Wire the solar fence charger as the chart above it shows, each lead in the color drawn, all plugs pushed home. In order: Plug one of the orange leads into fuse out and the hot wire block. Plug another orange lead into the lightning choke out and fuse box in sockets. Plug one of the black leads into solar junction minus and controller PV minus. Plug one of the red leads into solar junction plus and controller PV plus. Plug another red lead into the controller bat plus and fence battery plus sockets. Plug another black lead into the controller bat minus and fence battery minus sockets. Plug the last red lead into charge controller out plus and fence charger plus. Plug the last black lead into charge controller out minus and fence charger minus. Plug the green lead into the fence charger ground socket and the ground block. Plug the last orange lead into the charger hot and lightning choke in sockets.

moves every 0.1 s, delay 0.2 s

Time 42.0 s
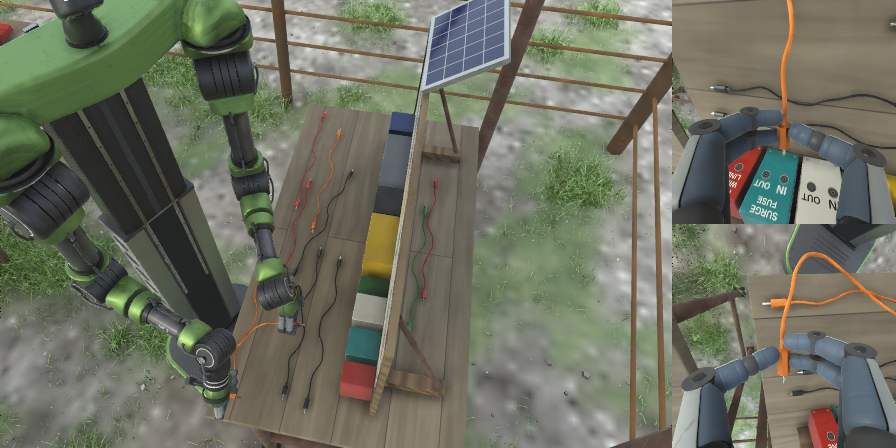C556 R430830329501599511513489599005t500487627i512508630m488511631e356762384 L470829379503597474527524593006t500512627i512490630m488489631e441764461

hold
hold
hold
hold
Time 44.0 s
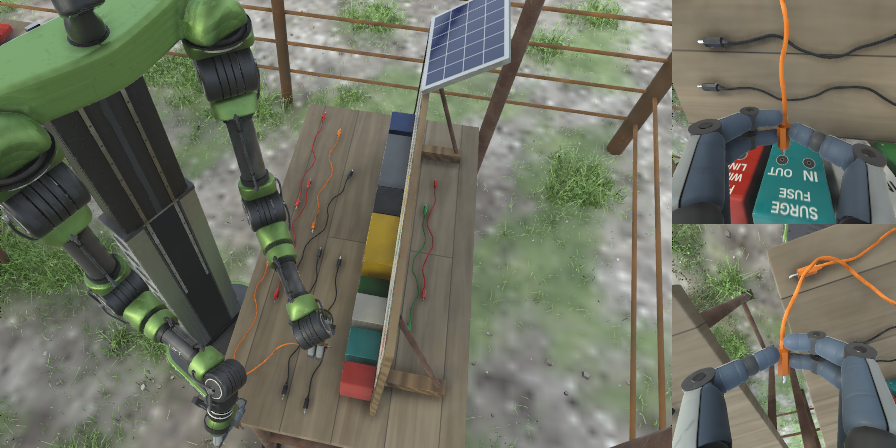C556 R435832310505599509544489589005t500487627i512508630m488511631e373764375 L493834363497599490526510596006t500512627i512490630m488489631e455757429

R505502477500511500500 L507513499500500500500
R503501486500507500500 L504508500
R502500493500504501500 L502504500
hold
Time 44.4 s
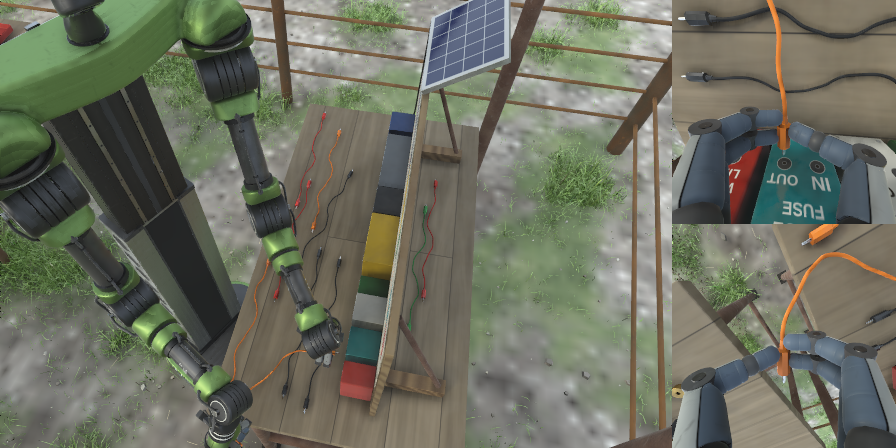C556 R438833301506599509556489582005t500487627i512508630m488511631e380763368 L496839362497600491526510596006t500512627i512490630m488489631e458754425

hold
hold
hold
hold
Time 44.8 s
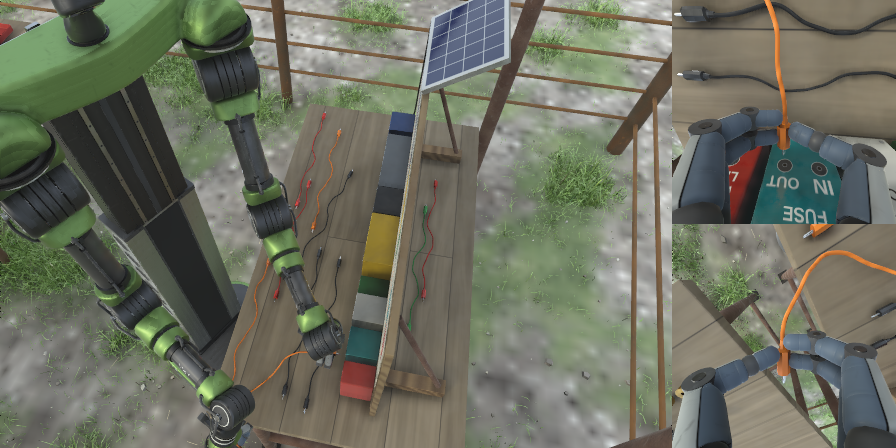C556 R438833301505600508558490581005t500487627i512508630m488511631e381763367 L496839362497600491526510596006t500512627i512490630m488489631e458754425

L503500502
L507500501
L509499501
L509499500
L508499499
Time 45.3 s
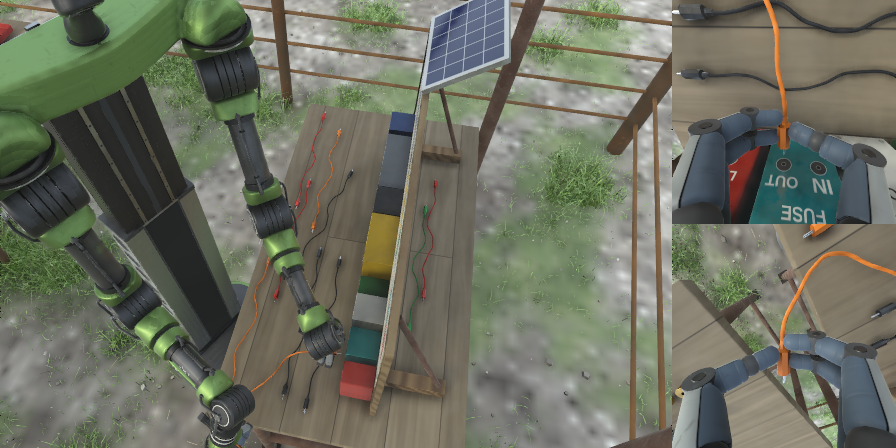C556 R438833301505600508558490581005t500487627i512508630m488511631e381763367 L498840362497600491526510596006t500512627i512490630m488489631e459754424

R499499501 L507499499
L506499500
L506499500
hold
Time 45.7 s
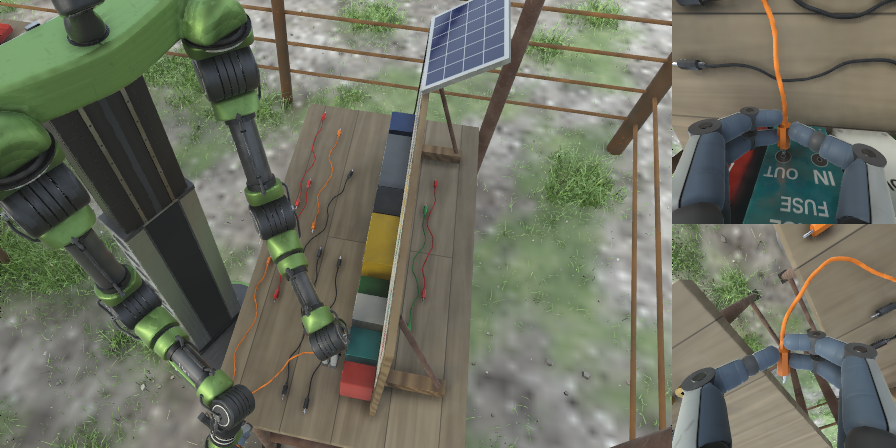C556 R438833301505600508558490581005t500487627i512508630m488511631e381763367 L501839362497600491526510596006t500512627i512490630m488489631e461753423

hold
hold
hold
L505499500t500491496i500508496m500509495
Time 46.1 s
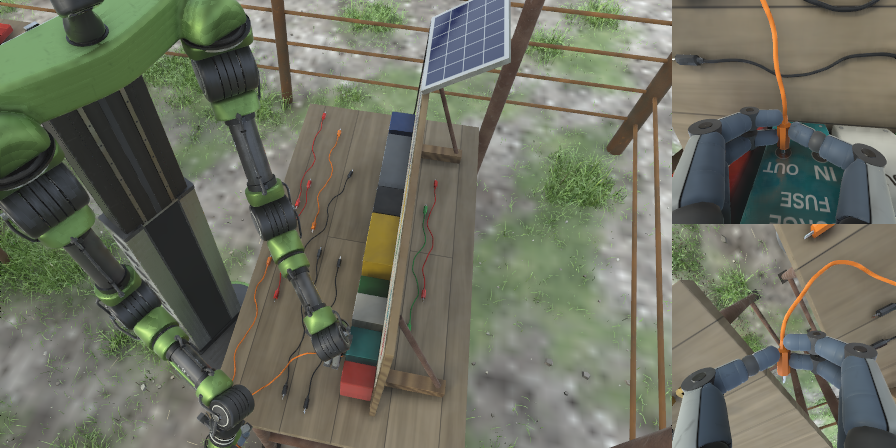C556 R437833301506600508558490581005t500487627i512508630m488511631e381763367 L501839362497600491526510596006t500512627i512490630m488489631e461752422

L509499499t500490494i500509495m500510494
L511499498m500511494
L512499498t500490494
L512498498
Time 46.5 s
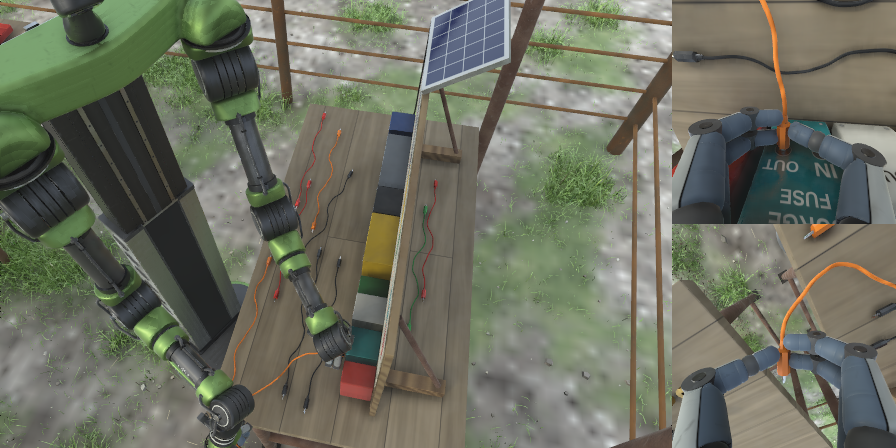C556 R437833301506600508558490581005t500487627i512508630m488511631e381763367 L503839361497600491526510596005t500512627i512490630m488489631e462752421

L511499498
L510499498499500499500
hold
hold
